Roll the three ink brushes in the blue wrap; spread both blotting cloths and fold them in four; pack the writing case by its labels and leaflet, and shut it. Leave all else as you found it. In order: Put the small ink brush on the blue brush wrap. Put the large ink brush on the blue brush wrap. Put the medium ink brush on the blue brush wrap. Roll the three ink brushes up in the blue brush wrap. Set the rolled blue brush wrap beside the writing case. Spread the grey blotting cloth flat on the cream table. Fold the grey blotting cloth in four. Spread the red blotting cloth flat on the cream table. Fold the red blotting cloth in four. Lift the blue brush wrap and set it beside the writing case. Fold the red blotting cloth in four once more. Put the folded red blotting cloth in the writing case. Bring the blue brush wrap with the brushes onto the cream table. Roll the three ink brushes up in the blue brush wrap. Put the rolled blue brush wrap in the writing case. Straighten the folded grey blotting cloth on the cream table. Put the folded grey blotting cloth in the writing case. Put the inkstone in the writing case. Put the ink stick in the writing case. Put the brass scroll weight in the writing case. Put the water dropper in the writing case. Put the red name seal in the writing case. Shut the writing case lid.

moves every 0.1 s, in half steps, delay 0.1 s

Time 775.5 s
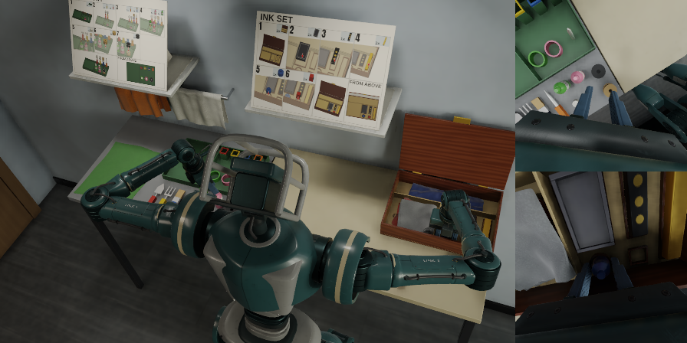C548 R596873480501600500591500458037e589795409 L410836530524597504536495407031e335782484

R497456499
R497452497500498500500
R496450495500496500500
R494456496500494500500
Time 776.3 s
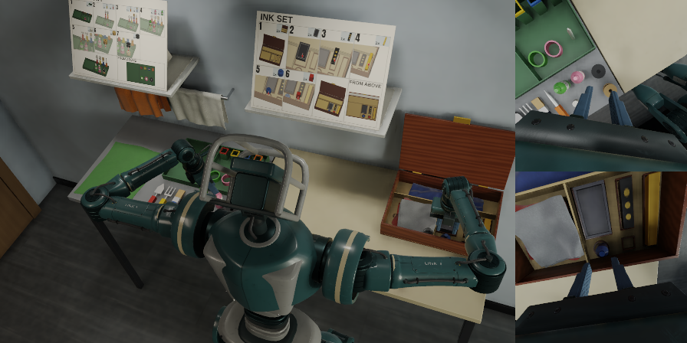C548 R595858479501600500592500461037e590791405 L409836530524597504536495407031e335782484

hold
R487496488500498500500
R473492474500494500500
R459488462500490500500
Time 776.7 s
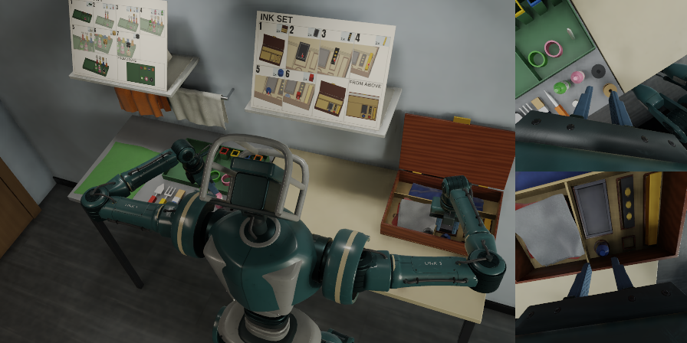C548 R593857478500600500593500463037e590790402 L410836530524597504536495407031e335782484

R454486458500488500500
R450488455500488500500
R448492456501488502500
R448498456501486502500
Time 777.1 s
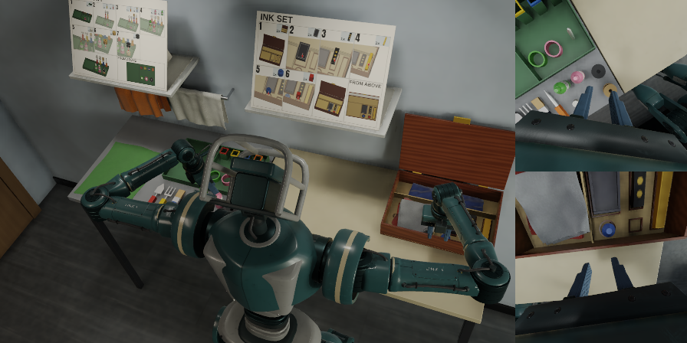C548 R583855469501600500596499471037e588787394 L409836530524597504536495407031e335782484

R447502458498486501503
R445504459498486501500
R445504459498486501500
R445506459500486500500
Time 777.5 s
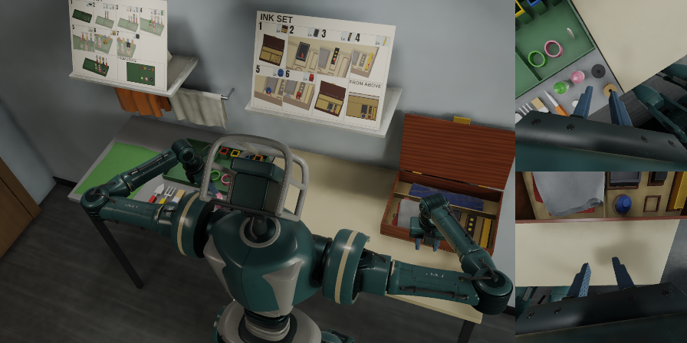C548 R572855461500600500598500481040e587786387 L409836530524597504536495407031e335782484

R449508462500486500500
R455510466500486500500
R461510472500488500500
R467514476499492503500
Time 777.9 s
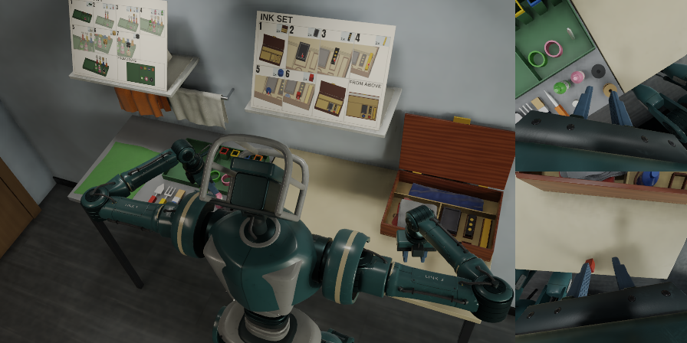C548 R562856453501600500600499491040e585784383 L409836530524597504536495407031e335782484

R473518480499492503500
R476524483500492500500
R479526485500494500500
R482524488500496500500
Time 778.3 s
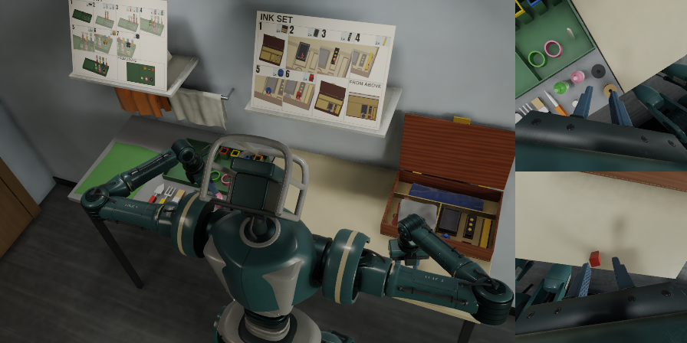C548 R556861449500600500600500496040e585785382 L409836530524597504536495407031e335782484

R488518492500496500500
R494510496
hold
hold
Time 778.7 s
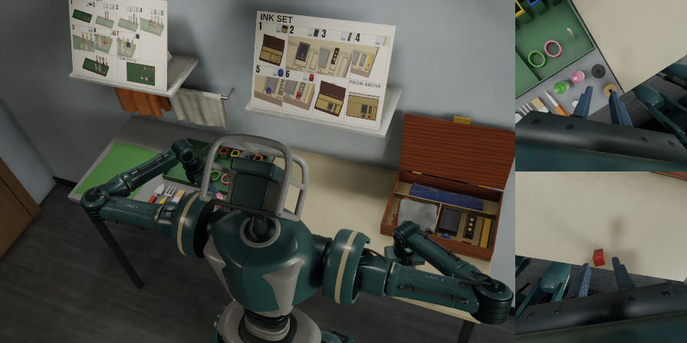C548 R554864447500600500600500499040e585785383 L409836530524597504536495407031e335782484

hold
R500510500
R497520499500500500497
R497528499
R497532499
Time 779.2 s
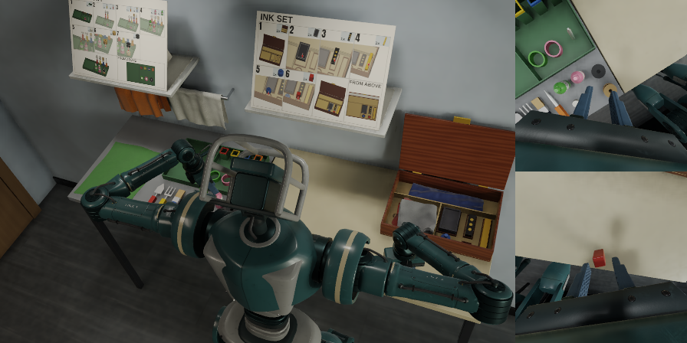C548 R554866447500600500600500499040e586786384 L409836530524597504536495407031e335782484

R495534498
R495532498500498500500
R497526499500498500497
R498518501
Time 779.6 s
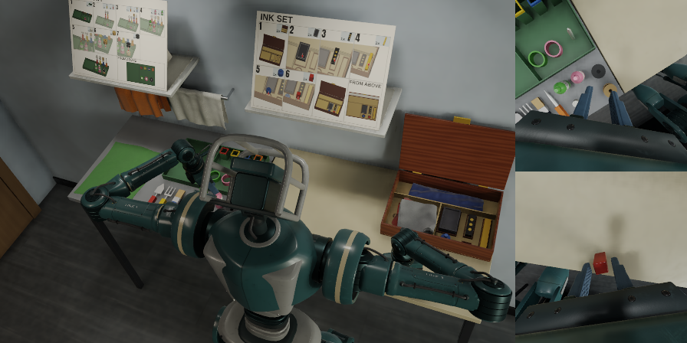C548 R553873447500600500600500499034e586789386 L409836530524597504536495407031e335782484

R497510499
hold
hold
hold
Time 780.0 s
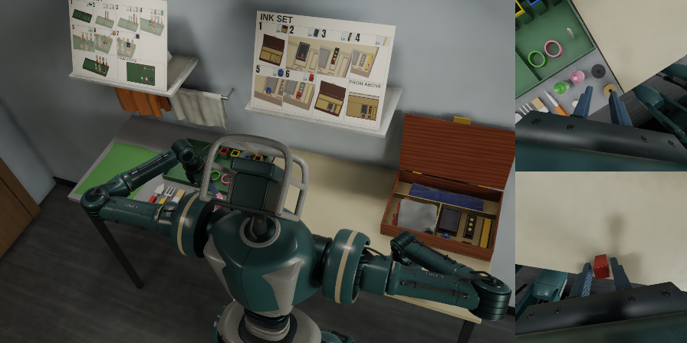C548 R553875447500600500600500500034e586789386 L409836530524597504536495407031e335782484

R500500500500500500495
hold
R500500500500500500495
hold
R500500500500500500495
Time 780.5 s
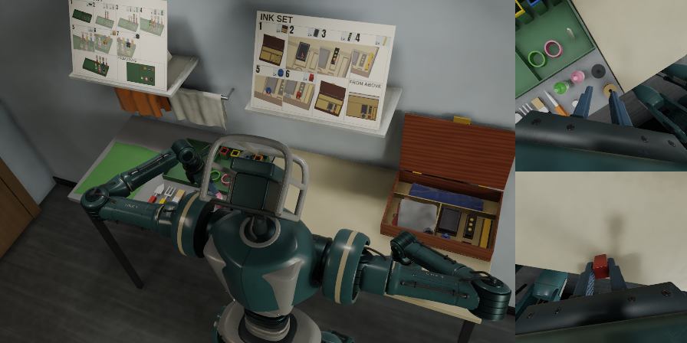C548 R553875447500600500600500500024e586789386 L409836530524597504536495407031e335782484

hold
R500500500500500500495
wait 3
R500494500
R501488502
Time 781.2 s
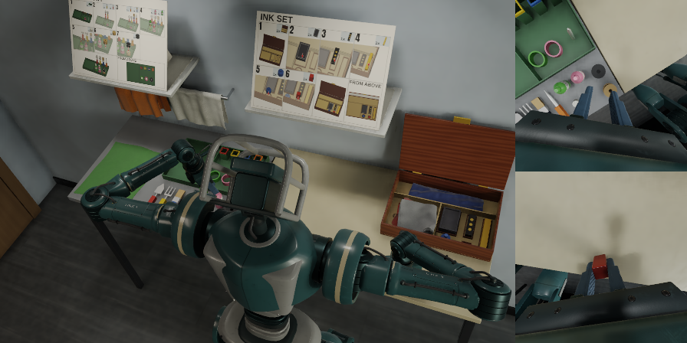C548 R553875447500600500600500500022e586789386 L409836530524597504536495407031e335782484

R503482501
R502482499
R500482500
R501486502
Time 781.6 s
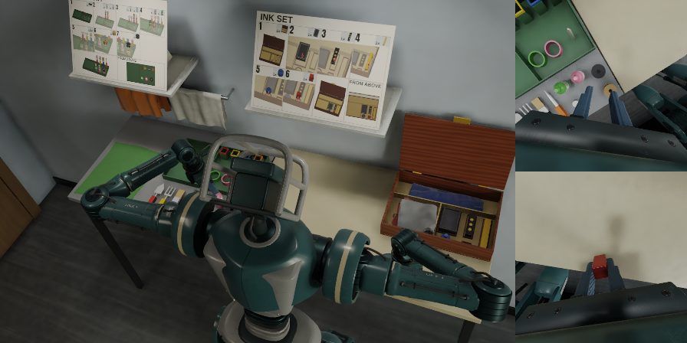C548 R553871447500600500600500500022e586787385 L409836530524597504536495407031e335782484

hold
R500498500
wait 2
R507488502500502500500
R513474506
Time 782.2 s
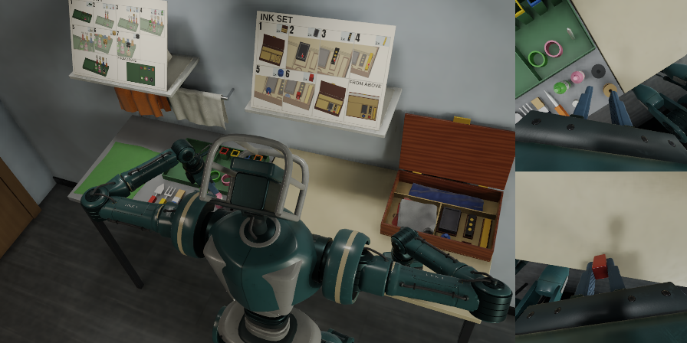C548 R553870447500600500600500499022e586787384 L409836530524597504536495407031e335782484

R521464509500504500500
R523460510500504500500
R528462511500506500500
R530466512500506500500
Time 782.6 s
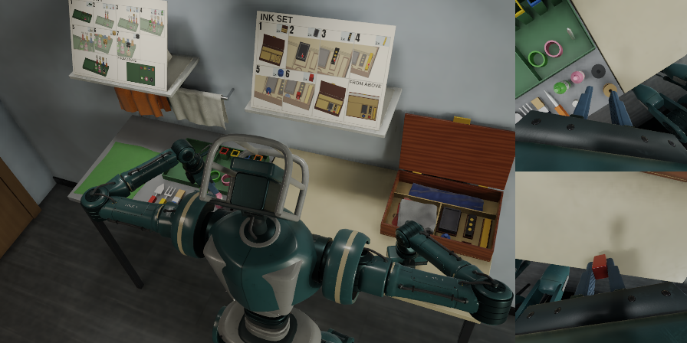C548 R558863449500600500600500497022e585784382 L409836530524597504536495407031e335782484

R536474516500508500500
R541478518500510500500
R549480522500512500500
R557482525500512500500
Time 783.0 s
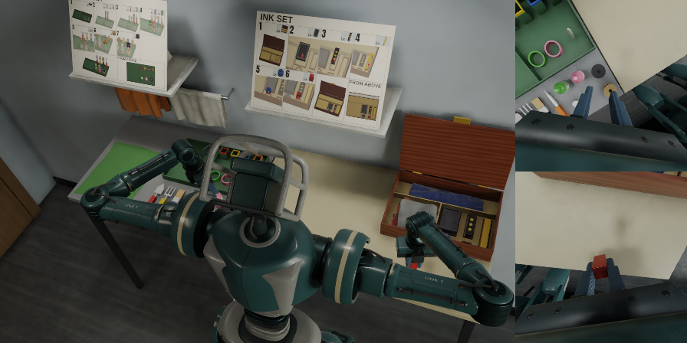C548 R566857452500600500600500490022e585783381 L409836530524597504536495407031e335782484

R562484527500512500500
R565484530499514498500
R567486530499514498500
R567488530500514500500
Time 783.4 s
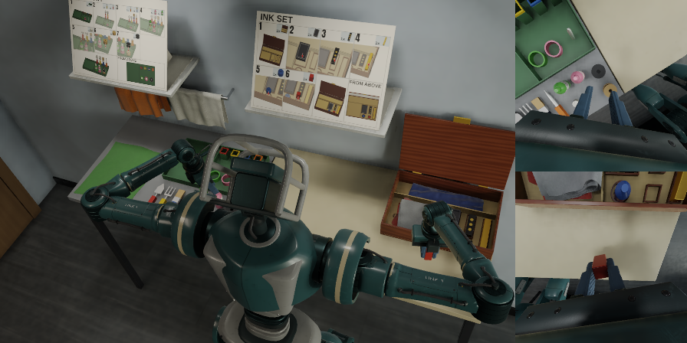C548 R579854458500600500598500481022e586784385 L409836530524597504536495407031e335782484

R563492529502514499500
R558496527502512499500
R555500526500512500500e509504529
R555502526499512498500e510502531
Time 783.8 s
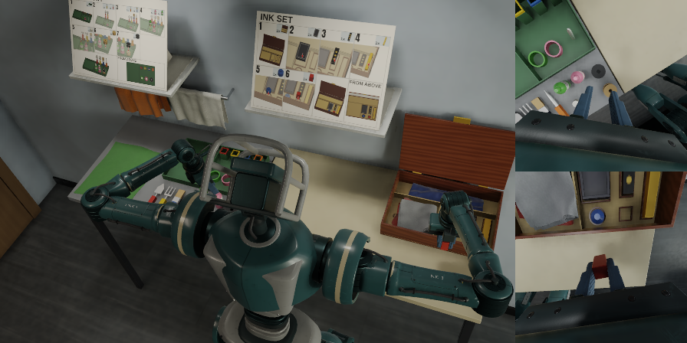C548 R591852464499600500596501472022e587786390 L409836530524597504536495407031e335782484

R556504528501510497500
R554508528502510499500
R551510525500510500500
R545512523500510500500
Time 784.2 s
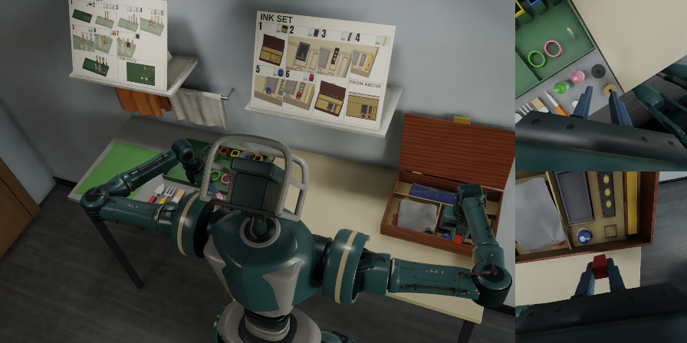C548 R603854469500600500593500464022e589788397 L409836530524597504536495407031e335782484

R535512518500508500500
R526514511501506497500
R516518507
R508524503500502500500
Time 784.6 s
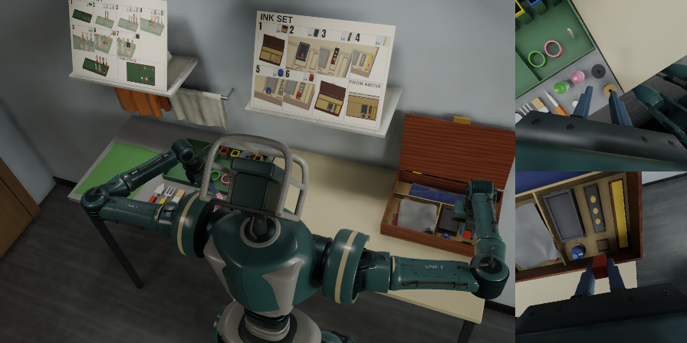C548 R610857472500600500591500459022e589789401 L409836530524597504536495407031e335782484

R505530502
R505534502
R504534500
R503534501
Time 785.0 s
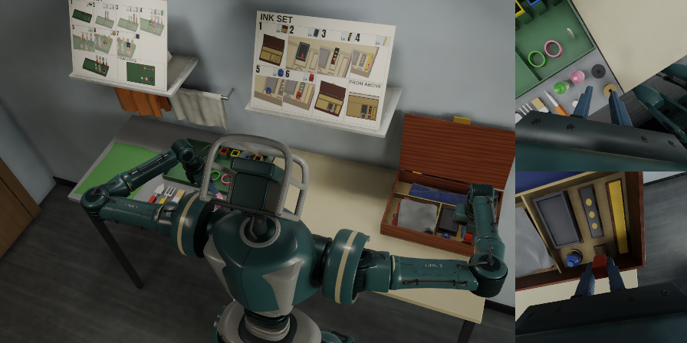C548 R611863473500600500591500459022e589791403 L409836530524597504536495407031e335782484

R503528501
R503520501
R500510500
hold
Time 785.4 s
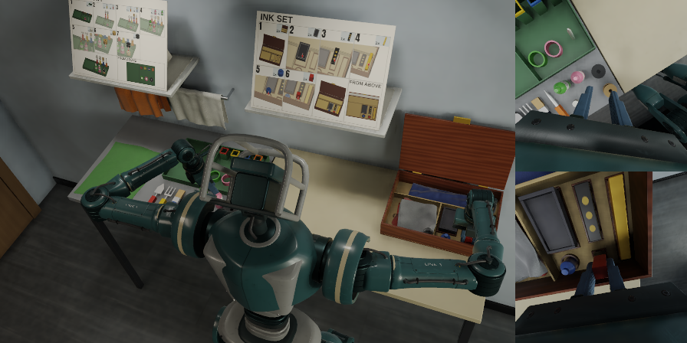C548 R612868473500600500591500459022e589793404 L409836530524597504536495407031e335782484

hold
hold
R500502500
R500506500
R499508498
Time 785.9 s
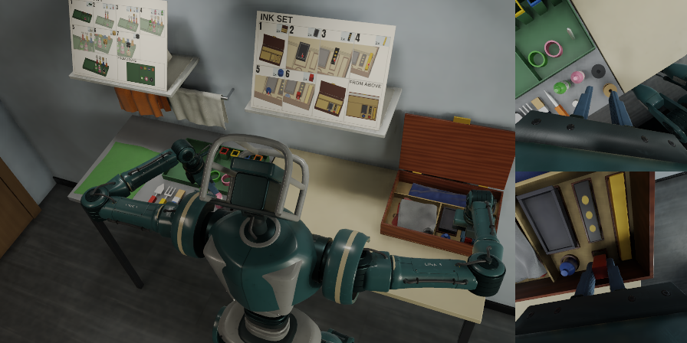C548 R611869473500600500591500459022e589793404 L409836530524597504536495407031e335782484

R499508498
R500508500
R500510500
R500510500
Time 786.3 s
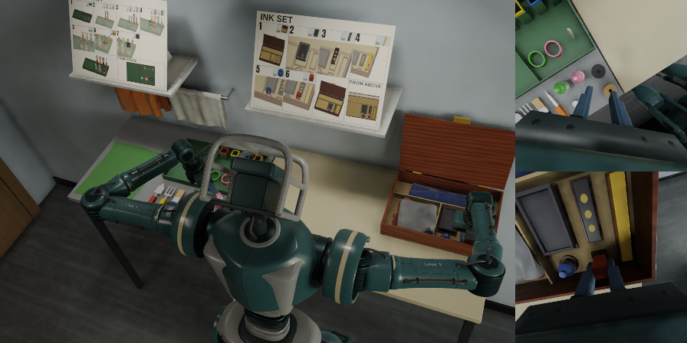C548 R611871473500600500591500459022e589793404 L409836530524597504536495407031e335782484

R500508500
R500506500
R500506500
hold
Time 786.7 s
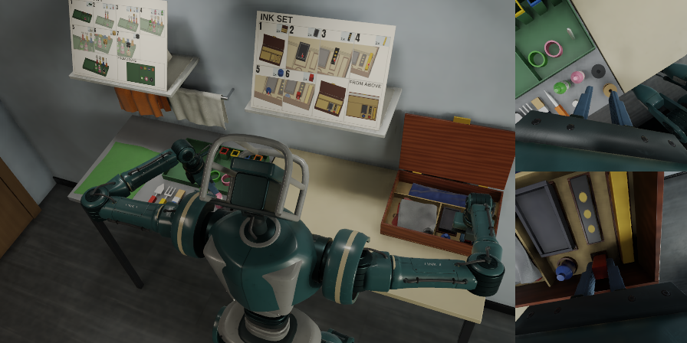C548 R611872473500600500591500459022e589794404 L409836530524597504536495407031e335782484

hold
hold
R500500500500500500510
R500500500500500500508
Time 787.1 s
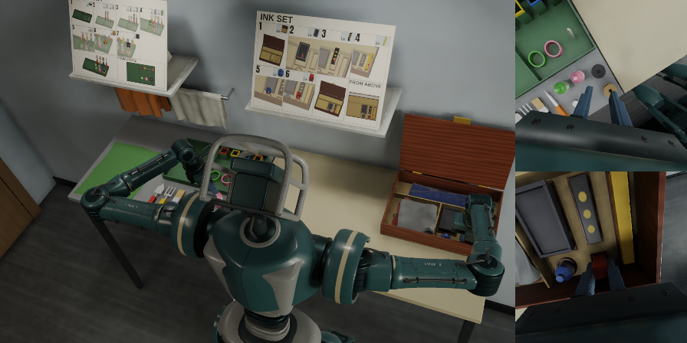C548 R611873473500600500591500459024e589794405 L409836530524597504536495407031e335782484

hold
hold
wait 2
R500484500
R500470500
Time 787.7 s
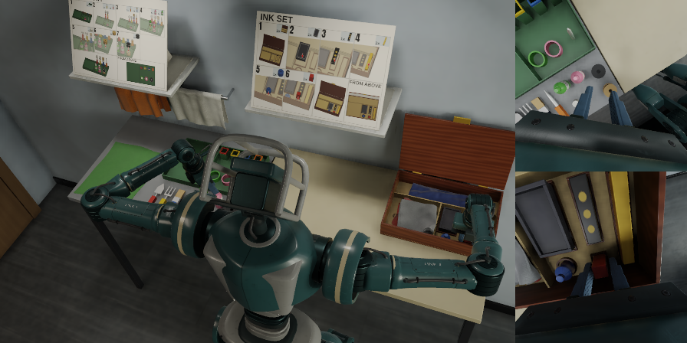C548 R611873473500600500591500459030e589794404 L409836530524597504536495407031e335782484

R500458500
R498452501
R497444508498500501500
R493438516496500501500
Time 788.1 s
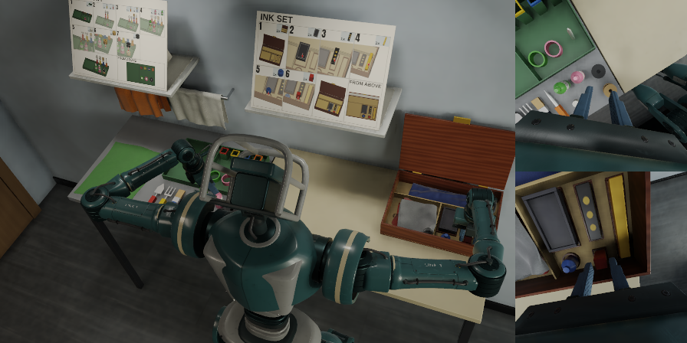C548 R611863473500600500591500459030e589791403 L409836530524597504536495407031e335782484

R489434526494500502500e504484526
R486432531494500502500
R488442530494500502500
R488458524
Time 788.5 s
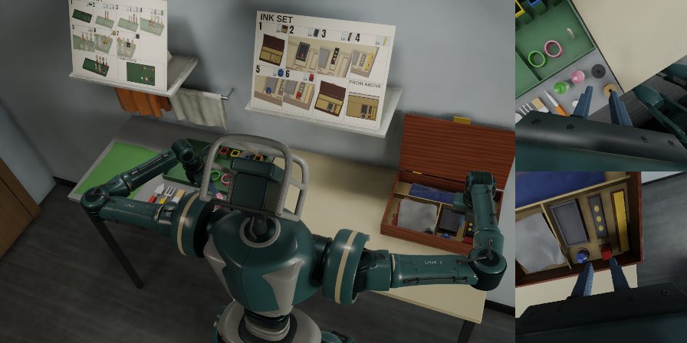C548 R609850479499600497591500459030e590788408 L409836530524597504536495407031e335782484

R494476513
hold
R500500500
hold
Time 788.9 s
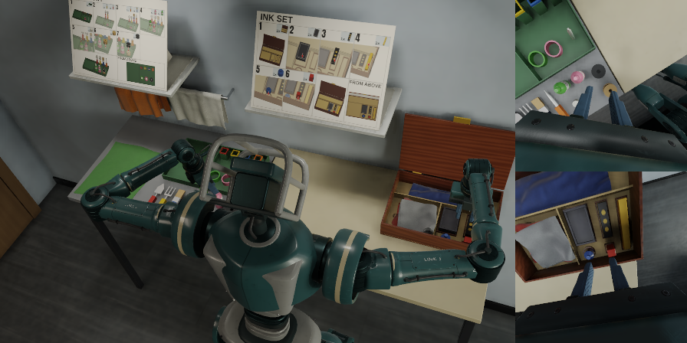C548 R608845481498600496591500459030e590788410 L409836530524597504536495407031e335782484

R500502500498500501500
hold
R500500500 E494491
E479468
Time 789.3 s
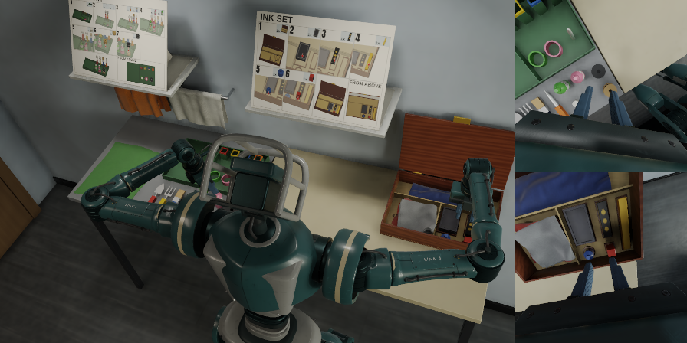C548 R608846481498600495591500459030e590788410 L409836530524597504536495407031e335782484

E459436
E443411
E438403
E448418
